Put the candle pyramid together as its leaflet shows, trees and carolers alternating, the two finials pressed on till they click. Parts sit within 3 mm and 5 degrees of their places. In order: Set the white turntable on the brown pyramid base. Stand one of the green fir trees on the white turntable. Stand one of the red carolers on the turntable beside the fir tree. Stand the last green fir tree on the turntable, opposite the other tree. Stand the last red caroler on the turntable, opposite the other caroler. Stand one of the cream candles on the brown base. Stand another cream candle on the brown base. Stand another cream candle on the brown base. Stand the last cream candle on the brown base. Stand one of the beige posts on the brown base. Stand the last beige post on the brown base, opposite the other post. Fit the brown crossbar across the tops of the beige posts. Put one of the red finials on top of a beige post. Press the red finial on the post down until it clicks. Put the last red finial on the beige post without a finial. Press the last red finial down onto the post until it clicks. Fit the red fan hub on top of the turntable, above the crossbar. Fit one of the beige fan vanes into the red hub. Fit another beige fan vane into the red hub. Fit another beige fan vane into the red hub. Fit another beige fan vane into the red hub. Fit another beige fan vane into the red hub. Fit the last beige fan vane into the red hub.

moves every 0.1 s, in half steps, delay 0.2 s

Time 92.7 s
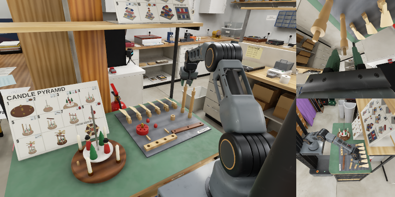C528 R559606495500594535400500498036e565538396

R500522500502500499500
R500510500
hold
hold
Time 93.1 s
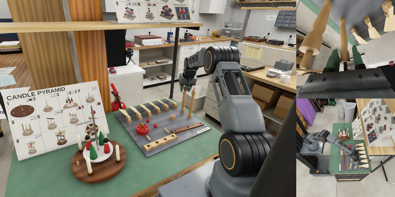C528 R559613495500594535400500498036e564540397

hold
R500500500500500500477
hold
hold
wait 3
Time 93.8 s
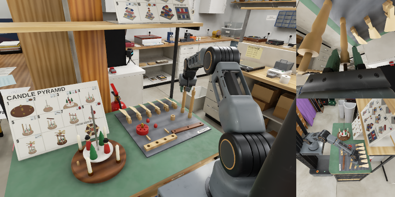C528 R559613495500594535400500498023e564540397

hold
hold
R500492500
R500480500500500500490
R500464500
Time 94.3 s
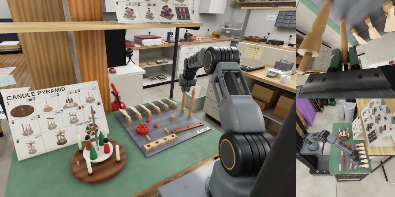C528 R559613495500594535400500498021e564540397

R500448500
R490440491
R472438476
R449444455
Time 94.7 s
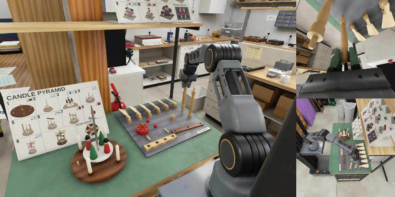C528 R559603494500594535400500498022e564536394

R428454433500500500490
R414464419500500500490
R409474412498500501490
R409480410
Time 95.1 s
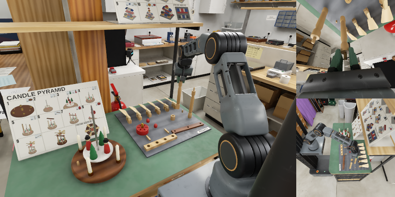C528 R544592481500593536400500498020e559524383

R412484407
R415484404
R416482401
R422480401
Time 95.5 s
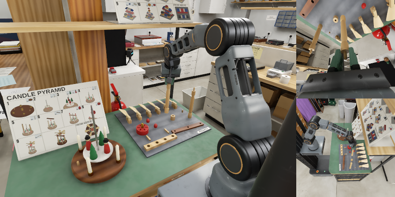C528 R522588458499593535400500498020e554515368

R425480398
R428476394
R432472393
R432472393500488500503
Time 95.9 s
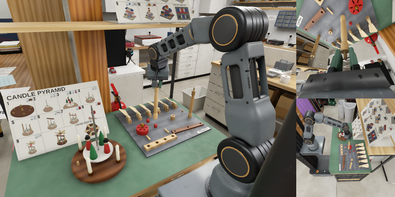C528 R508583438499593536400500498010e553510354

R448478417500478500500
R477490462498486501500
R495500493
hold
